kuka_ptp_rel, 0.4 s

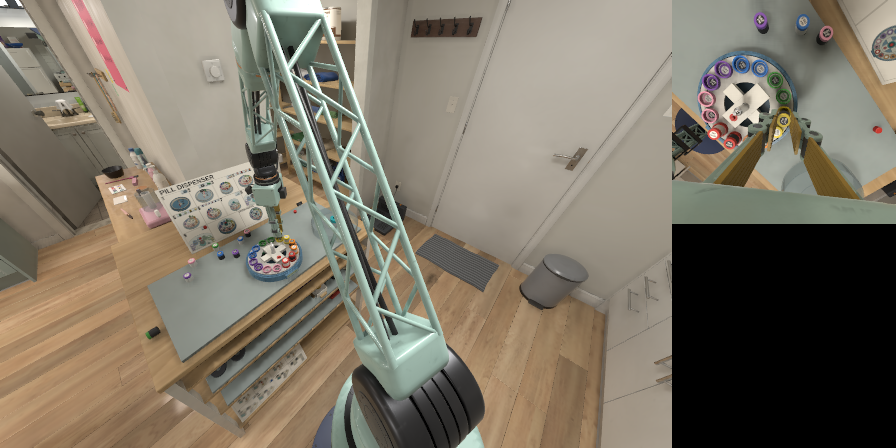R joints 14 38 109 0 33 -58, 740 -183 112, 0 0 -100, 69 -73 0, 25. Torso joints 166. Base. Camera 41 150 746, 55 -54 -64, -70 -71 0

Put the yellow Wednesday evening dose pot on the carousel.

PTP_REL {A1 -0.15, A2 0.69, A3 0.07, A4 0.01, A5 -0.78, A6 0.14}
GRIP(20.0)
